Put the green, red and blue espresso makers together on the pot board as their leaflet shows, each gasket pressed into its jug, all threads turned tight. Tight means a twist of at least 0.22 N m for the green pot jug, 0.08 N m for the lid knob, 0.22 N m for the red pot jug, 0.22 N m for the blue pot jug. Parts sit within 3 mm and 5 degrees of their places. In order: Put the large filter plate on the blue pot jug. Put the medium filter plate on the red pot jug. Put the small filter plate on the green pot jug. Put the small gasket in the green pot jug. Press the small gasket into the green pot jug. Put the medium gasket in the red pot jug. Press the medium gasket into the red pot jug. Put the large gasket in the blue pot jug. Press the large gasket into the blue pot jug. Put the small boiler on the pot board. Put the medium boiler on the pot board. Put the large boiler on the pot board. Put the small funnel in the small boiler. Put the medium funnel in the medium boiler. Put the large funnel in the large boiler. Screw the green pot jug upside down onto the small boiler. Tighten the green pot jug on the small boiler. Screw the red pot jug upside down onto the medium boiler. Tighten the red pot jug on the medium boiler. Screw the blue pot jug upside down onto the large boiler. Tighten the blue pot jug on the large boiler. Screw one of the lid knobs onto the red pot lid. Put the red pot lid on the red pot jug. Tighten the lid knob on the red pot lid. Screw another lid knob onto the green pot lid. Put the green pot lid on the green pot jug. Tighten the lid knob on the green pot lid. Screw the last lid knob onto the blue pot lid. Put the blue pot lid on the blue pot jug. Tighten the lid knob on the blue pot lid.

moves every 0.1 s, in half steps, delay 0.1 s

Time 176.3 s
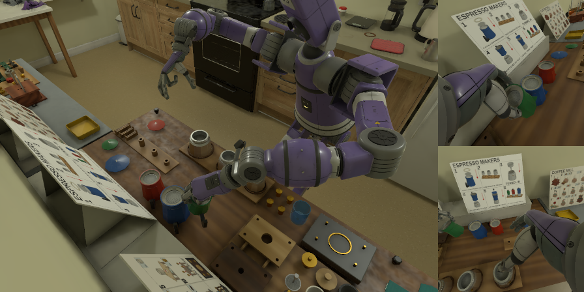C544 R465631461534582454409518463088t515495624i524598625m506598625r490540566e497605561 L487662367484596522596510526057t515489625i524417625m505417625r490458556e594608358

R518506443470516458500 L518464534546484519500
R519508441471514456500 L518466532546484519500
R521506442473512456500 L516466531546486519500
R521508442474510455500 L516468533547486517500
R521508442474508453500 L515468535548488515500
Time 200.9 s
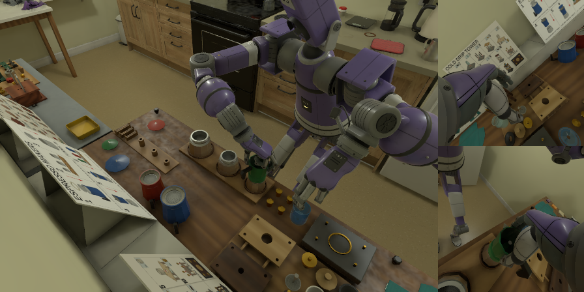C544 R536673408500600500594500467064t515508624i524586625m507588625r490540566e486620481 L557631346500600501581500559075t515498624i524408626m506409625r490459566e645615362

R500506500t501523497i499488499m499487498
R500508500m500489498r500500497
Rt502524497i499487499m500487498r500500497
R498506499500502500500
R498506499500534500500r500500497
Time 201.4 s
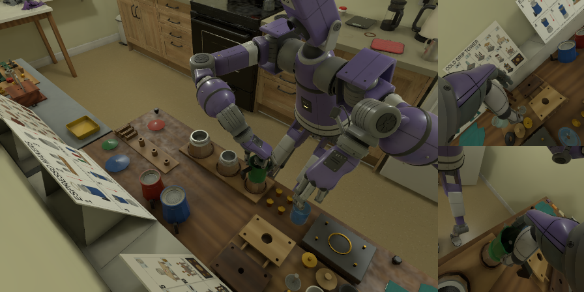C544 R536673408500600500594500467060t515510624i524585625m506585625r490540562e486620481 L557631346500600500581500559075t515498624i524408626m506409625r490459566e645615362

R497506501499576502500r500500497
R497506501500596500500
R499506502500600500500t501524497r500501498
R499504502500600500500
R499506502499604497500
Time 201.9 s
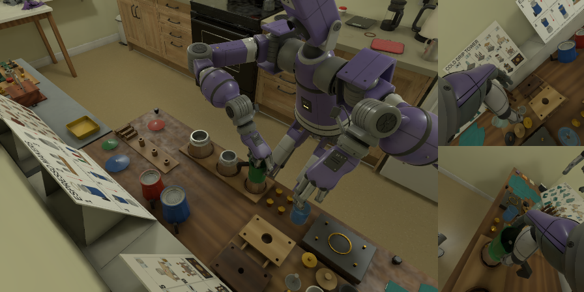C544 R536673408499600500556501417060t515510624i524585625m506585625r490540558e483612488 L557631346500600501581500559075t515498624i524408626m506409625r490459566e645615362

R500506500498604499500r500501499
R500504500500604500500
R500504500500600500500
R500506500499602502500r500501499
R501506498499602502500
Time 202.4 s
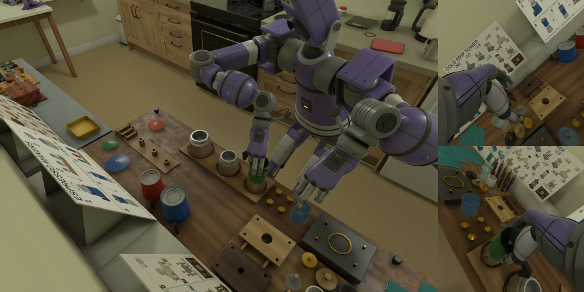C544 R536673408500600500465500406060t515510624i524585625m506585625r490542557e486618480 L557631346500600501581500559075t515498624i524408626m506409625r490459566e645615362

R499504497500602500500
R500504500500602500500
R500506500501600503500
R500506500501568503500
hold
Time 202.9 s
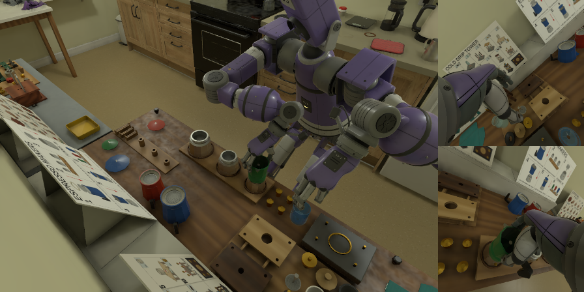C544 R536674408501600500403501474060t514510624i524585625m506585625r490543556e500624459 L557631346500600500581500559075t515498624i524408626m506409625r490459566e645615361

R498504499500506500500
hold
R500500500500500500500t503521498i499490500m500490499
Rt501509500i500496500m500496500
Rt500499500i500500499m500500499
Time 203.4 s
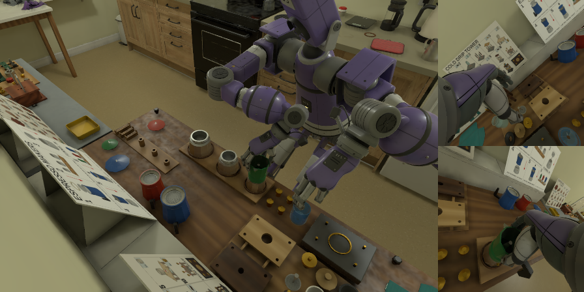C544 R536673408500600500401500486060t514510624i524585625m506585625r490543556e502621457 L557631346500600501581500559075t515498624i524408626m506409625r490459566e645615362

Rt500499500i500501500m500501500
Rt500499500i500502500m500502500
Rt500498500i500502500m500502500
Rt500495500i500504500m500504500
Rt501490500i500509500m500509500r500498505
Rt501492500m500507500r500497506
Rr500498507
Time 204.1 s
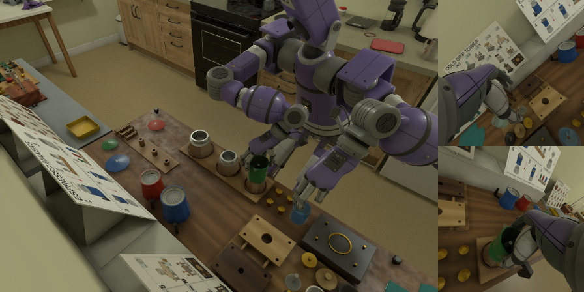C544 R536674407500600500401500486073t514503624i524591625m506591625r490542557e502621457 L557631346500600501581500559075t515498624i524408626m506409625r490459566e645615362

Ri500501500m500501500r500500505
R500486500r500500504e501474496
R500468500e499454496
R500460500500492500500e495456502
R500460500500480500500e490456509
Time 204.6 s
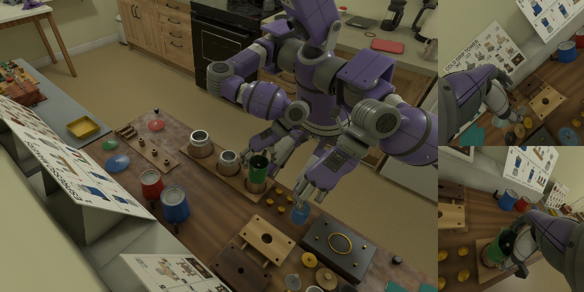C544 R536669407500600499401500485083t515498624i524596625m507596625r490540566e502616456 L557631346500600501581500559075t515498624i524408626m506409625r490459566e645615362

R500472500502450501500e475454527
R500488500502418501500e456464552
R497496501501402498500e443476575
R497498501501398498500
R499498502500398500500e450494588
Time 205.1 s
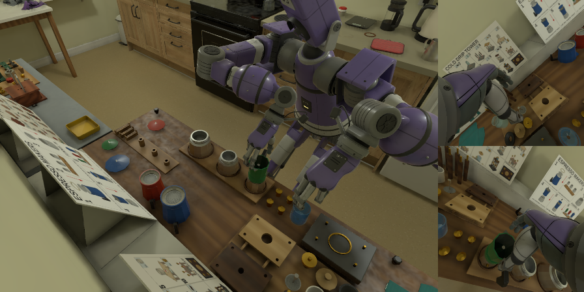C544 R536664407500600501431500428083t515498624i524596625m506596625r490540566e494606466 L557631346499600501581500559075t515498624i524408626m506409625r490459566e645615362

R499500502501398498500
R499498502499400497500e467496580
R497500501499406497500
R498498499501410498500
R499498497501418498500
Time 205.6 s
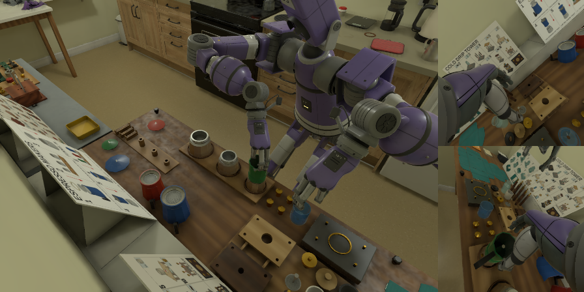C544 R536664408499600501508501400083t515498624i524596625m506596625r490540566e483604487 L557631346500600501581500559075t515498624i524408626m506409625r490459566e645614362

R499498497499422497500
R497498497499422497500e498550493
R498498499501418498500e504576478
R500512500501430498500
R500534500501452498500
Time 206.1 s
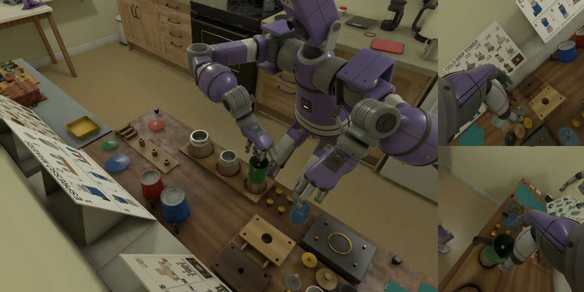C544 R536663408500600501579500439083t515498624i524596625m506596625r490540566e483613487 L557631346500600500581500559075t515498624i524408626m506409625r490459566e645615362

R500544500500476500500
R500540500
R500530500501498503500
hold
R500502500500500500500
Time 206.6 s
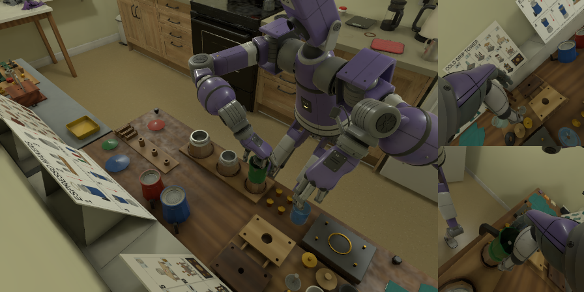C544 R536672408500600501588501453083t515498624i524596625m506596625r490540566e485622484 L557631346500600500581500559075t515498624i524408626m506409625r490459566e645615362

hold
hold
Rt500505500i500494500m500495500
hold
Rt500505500i500494500m500495500
Rt500505500i500494500m500495500
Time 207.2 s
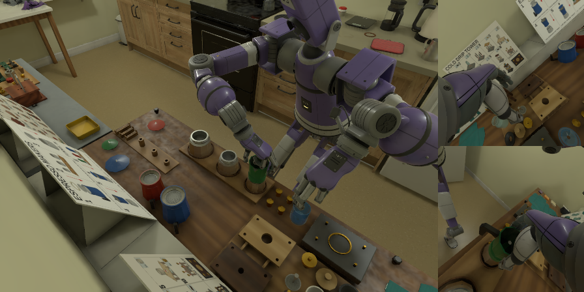C544 R536673408500600501588501453078t515500624i524593625m506593625r490540566e485622484 L557631346500600501581500559075t515498624i524408626m506409625r490459566e645615362

Rt500505500i500494500m500495500
Rt500505500i500494500m500495500
Rt500505500i499500500m500495500
Rt501500500i500499500m500500501
R498502499t501509500i499495500m500496500r500500499
R498504499t501517499i499489500m500492499r500500497
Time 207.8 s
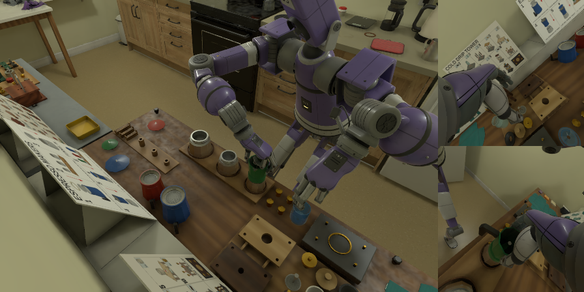C544 R536673408500600501588501453064t515507624i524586625m506587625r490540566e485622484 L557631346500600501581500559075t515498624i524408626m506409625r490459566e645615362

R500506500t501524498i499486500m500488498
R499506502t501522498r500500497
Rt501523497i499485499m499487498r500500497
hold
R497506501500522500500r500500497
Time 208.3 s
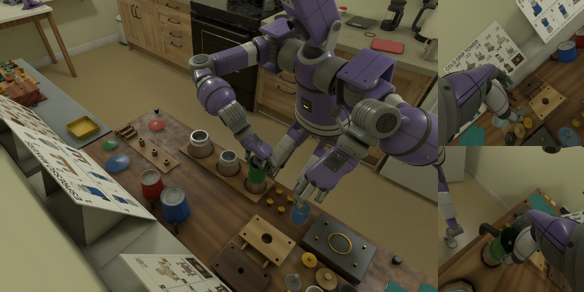C544 R536673408500600501588501453061t515510624i524585626m507586625r490540562e485622484 L557631346500600501581500559075t515498624i524408626m506409625r490459566e645615362

R497508501502564501500r500501497
R497506501502592501500
R499506504500600500500
R499506504500602500500m500487498r500501498
R499506502500602500500
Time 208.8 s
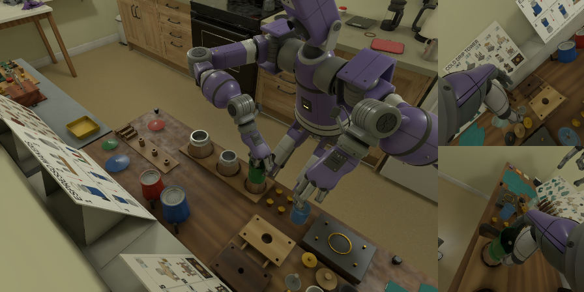C544 R536673408500600501547501412060t515510624i524585625m506585625r490541558e482617490 L557631346500600501581500559075t515498624i524408626m506409625r490459566e645615362

R500506500500604500500
R502506501500602500500r499501499
R502504501500580500500
R502504501499540502500
hold
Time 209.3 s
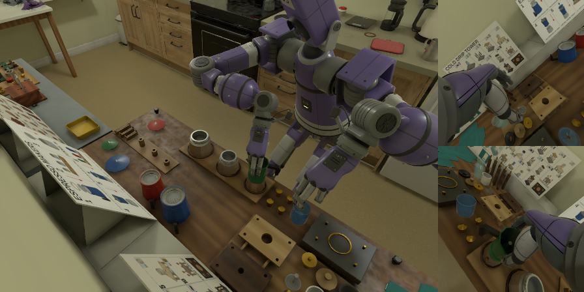C544 R536673408502600500466501406060t514509624i524584625m507585625r490542556e486624480 L557631346500600501581500559075t515498624i524408626m506409625r490459566e645615362

hold
hold
R500508500500506500500t505536493i499480497m499482496
R500512500500518500500t506545488i498475496m499477494
R502518501502528501500t506546487
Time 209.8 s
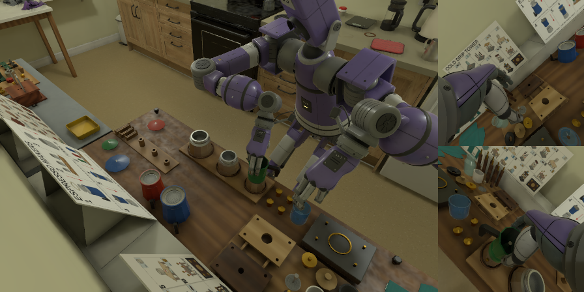C544 R536673408501600500455500410060t513509624i524584625m507585625r489543556e487624479 L557631346500600500581500559075t515498624i524408626m506409625r490459566e645615362

R502520501502532501500t506547487i498475496m499476494
R502522501501530498500t505547487
R502524501503530499500
R502524501502530501500
R501524503502530501500
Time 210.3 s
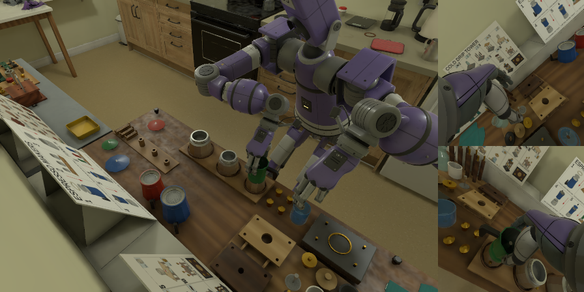C544 R536674407501600499433500426059t512510624i524583625m506585625r489543556e491628472 L557631346500600500581500559075t515498624i524408626m506409625r490459566e645615362

R501526503502532501500
R502524501502532501500
R502524501503530499500
R501526503503530499500
R501526503504530499500
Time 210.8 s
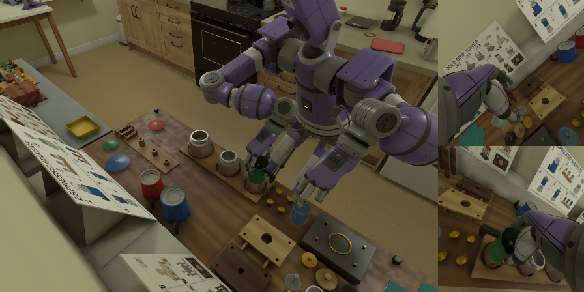C544 R536674407501600498415500448059t511510624i524583625m506585625r489543556e496632466 L557631346500600500581500559075t515498624i524408626m506409625r490459566e645615362

R502524501504532499500
R502524501503530499500
R504524501503530499500
R503524503503530499500
R502524501503530499500
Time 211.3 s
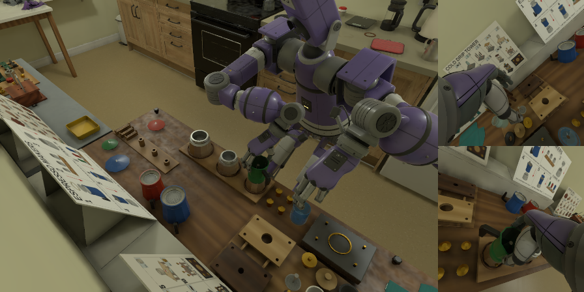C544 R536674407500600498403500474059t511510624i524583625m506585625r489543556e500627460 L557631346500600500581500559075t515498624i524408626m506409625r490459566e645615362

R504524501503530499500
R504524501503530499500
R504524501503530499500
R504524501503530499500
R504524501503530499500
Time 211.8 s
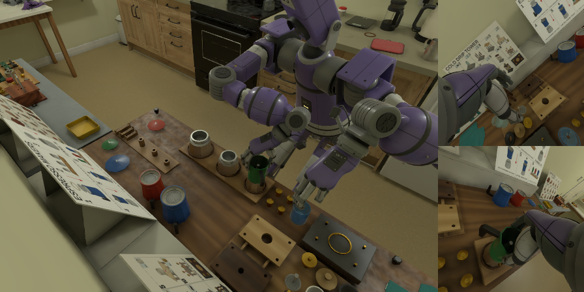C544 R536674407499600499400499502059t512510624i524583625m506585625r489543556e504619454 L557631346500600500581500559075t515498624i524408626m506409625r490459566e645615362

R504524501501530498500
R504524501501530498500
R504524501503530497500
R504524499503524497500
R504524499501512498500
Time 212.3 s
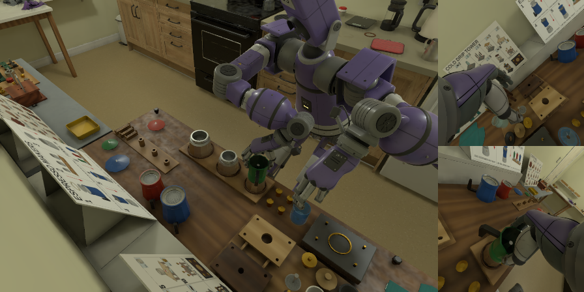C544 R536674407499600499405500530059t511510624i525583625m507585625r489543556e508616451 L557631346500600500581500559075t515498624i524408626m506409625r490459566e645615362

hold
hold
R502496501t506536493i498481498m499481497
R504492501t502512500i499493500m500493500e503474497
Rt498500500i500501500m500501500e503482497
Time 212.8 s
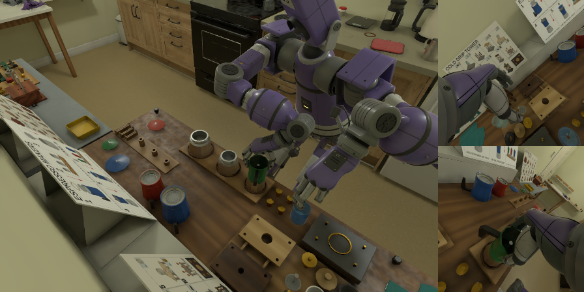C544 R536674407500600499406500534059t512510624i525584625m507585625r489543556e509614450 L557631346500600501581500559075t515498624i524408626m506409625r490459566e645615362

R502496501500494500500t498499500
R500496500501460498500t499500500i500502500m500502500
R500498500501424498500t499499500i500502500m500502500e469496527
R499498502501410498500t500495499i500505500m500506500r500499502e461480537
R499498502501414498500t503489499i500510500m500510500r500499505
